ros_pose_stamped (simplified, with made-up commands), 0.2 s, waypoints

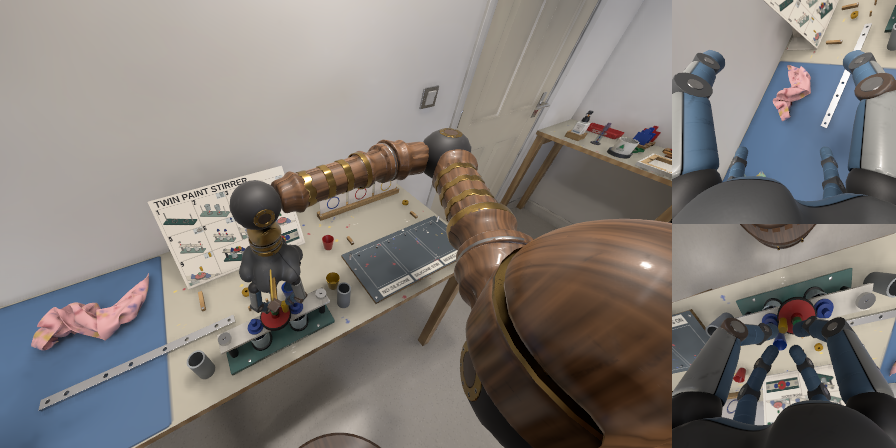R 472 -87 188, 3 -1 -100, 86 50 2, 30, tips 0 -25 179, 30 1 179, 0 25 179, -26 0 179. L 555 536 308, 66 -53 -54, -56 -82 12, 195, tips 0 110 179, 110 0 179, 0 -110 179, -110 0 179. Base. Camera 107 -38 740, 64 -35 -68, -48 -88 0
right_pose: {position: {x: 0.4723, y: -0.0871, z: 0.1875}, orientation: {x: 0.499, y: 0.867, z: 0.001, w: 0.014}}
right_gripper: {position: 0.0302}
right_thumb: {thumb_x: 0.0000, thumb_y: -0.0247, thumb_z: 0.1786}
right_index: {index_x: 0.0296, index_y: 0.0013, index_z: 0.1793}
right_middle: {middle_x: 0.0002, middle_y: 0.0250, middle_z: 0.1785}
right_ring: {ring_x: -0.0256, ring_y: 0.0000, ring_z: 0.1786}
left_pose: {position: {x: 0.5553, y: 0.5363, z: 0.3082}, orientation: {x: 0.845, y: -0.233, z: 0.441, w: 0.193}}
left_gripper: {position: 0.1954}
left_thumb: {thumb_x: 0.0000, thumb_y: 0.1098, thumb_z: 0.1788}
left_index: {index_x: 0.1098, index_y: 0.0000, index_z: 0.1788}
left_middle: {middle_x: 0.0000, middle_y: -0.1097, middle_z: 0.1788}
left_ring: {ring_x: -0.1098, ring_y: 0.0000, ring_z: 0.1788}
base: {forward: 0.0000, left: 0.0000, turn_left: 0.000}

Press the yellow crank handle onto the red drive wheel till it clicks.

right_pose: {position: {x: 0.4758, y: -0.0801, z: 0.2079}, orientation: {x: 0.472, y: 0.881, z: 0.021, w: 0.031}}
right_gripper: {position: 0.0300}
right_thumb: {thumb_x: 0.0000, thumb_y: -0.0245, thumb_z: 0.1782}
right_index: {index_x: 0.0257, index_y: 0.0002, index_z: 0.1788}
right_middle: {middle_x: 0.0000, middle_y: 0.0254, middle_z: 0.1783}
right_ring: {ring_x: -0.0256, ring_y: 0.0005, ring_z: 0.1781}
left_pose: {position: {x: 0.5557, y: 0.5369, z: 0.3097}, orientation: {x: 0.845, y: -0.233, z: 0.441, w: 0.193}}
left_index: {index_x: 0.1099, index_y: 0.0000, index_z: 0.1788}
left_middle: {middle_x: 0.0000, middle_y: -0.1099, middle_z: 0.1788}
left_ring: {ring_x: -0.1099, ring_y: 0.0000, ring_z: 0.1788}
